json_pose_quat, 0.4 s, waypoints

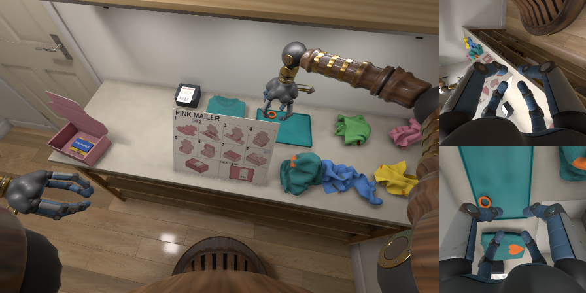R 732 -253 979, 0 0 -100, -53 85 0, 66, tips 0 -43 179, 43 0 179, 0 43 179, -43 0 179. L 305 441 1034, 3 -75 -67, -72 44 -53, 39, tips 0 29 179, 29 0 179, 0 -29 179, -29 0 179. Base. Head 0 58. Camera 104 2 1679, 53 0 -85, 0 -100 0
{"right": {"position": [0.732, -0.253, 0.979], "rotation": [0.001, 0.275, -0.961, 0.001], "gripper": 0.066, "thumb": [0.000, -0.043, 0.179], "index": [0.043, 0.000, 0.179], "middle": [0.000, 0.043, 0.179], "ring": [-0.043, 0.000, 0.179]}, "left": {"position": [0.305, 0.441, 1.034], "rotation": [0.149, 0.364, -0.837, 0.381], "gripper": 0.039, "thumb": [0.000, 0.029, 0.179], "index": [0.029, 0.000, 0.179], "middle": [0.000, -0.029, 0.179], "ring": [-0.029, 0.000, 0.179]}, "base": [0.000, 0.000, 0.000], "head": [-0.001, 1.011]}

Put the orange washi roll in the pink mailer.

{"right": {"position": [0.830, -0.281, 0.899], "thumb": [0.000, -0.042, 0.179], "index": [0.043, 0.000, 0.178]}, "left": {"position": [0.304, 0.440, 1.035], "middle": [0.000, -0.030, 0.179]}}
